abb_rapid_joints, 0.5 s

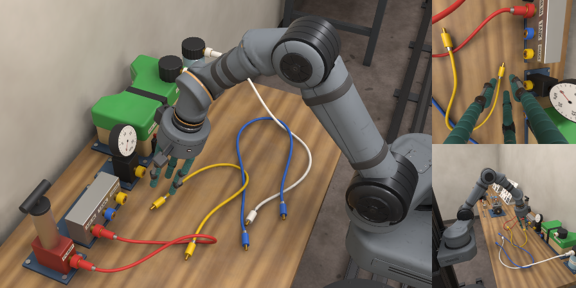R joints -66 70 30 105 1 35 30, 565 135 62, 27 7 -96, 75 61 25, 36. Torso joints 677. Base. Camera 163 832 989, 26 -65 -71, -92 -38 1
MoveAbsJ [-65.8,70.3,29.9,104.9,0.9,35.4,30.1], vmax, fine, tool0;
g_MoveTo 36.2;
Set_torso [676.6];
Set_base [0.0,0.0,0.0];

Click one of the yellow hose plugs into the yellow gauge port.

MoveAbsJ [-55.0,52.6,42.7,86.9,-15.7,58.4,39.9], vmax, fine, tool0;
